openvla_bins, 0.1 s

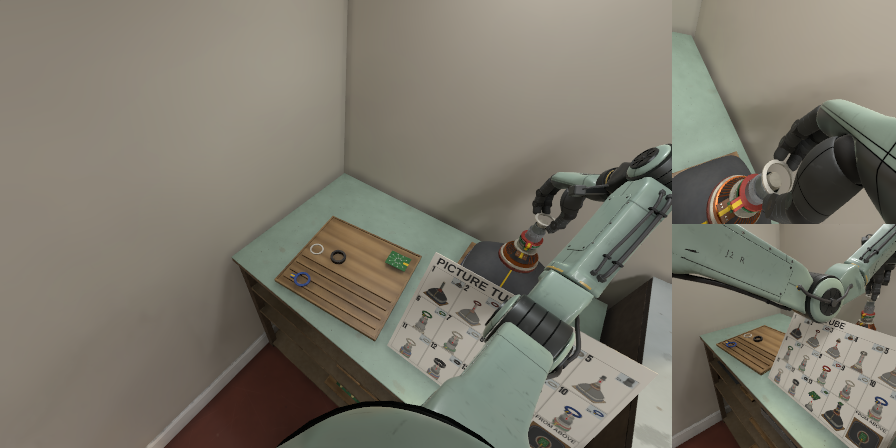R 515 -16 729, -1 68 73, 10 -73 68, 40, tips 19 24 149, 30 84 150, 8 83 150, -14 51 68. Base. Camera 819, 0 -69 -72

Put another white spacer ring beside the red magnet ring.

128 132 131 128 128 128 56 128 128 128 128 128 128 128 128 128 128 128 128 128 128 128
